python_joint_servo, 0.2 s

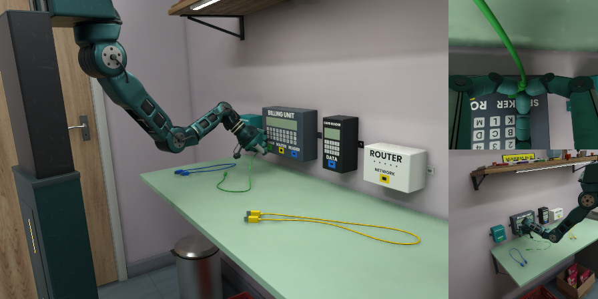R joints -5 32 78 -36 -86 -41, 707 -24 93, 80 -3 -60, 34 84 42, 6, tips 0 -16 136, 10 6 136, -6 3 132. Torso joints 697. Base. Camera -340 -998 420, 63 74 -22, 75 -66 -6
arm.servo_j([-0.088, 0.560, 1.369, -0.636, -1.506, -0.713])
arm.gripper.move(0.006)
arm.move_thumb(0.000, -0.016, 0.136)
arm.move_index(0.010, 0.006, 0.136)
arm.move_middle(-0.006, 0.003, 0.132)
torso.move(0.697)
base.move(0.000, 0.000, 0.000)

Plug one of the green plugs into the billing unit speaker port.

arm.servo_j([-0.087, 0.562, 1.362, -0.640, -1.489, -0.704])
arm.gripper.move(0.000)
arm.move_thumb(0.000, -0.007, 0.129)
arm.move_index(0.003, -0.003, 0.129)
arm.move_middle(-0.006, 0.001, 0.133)
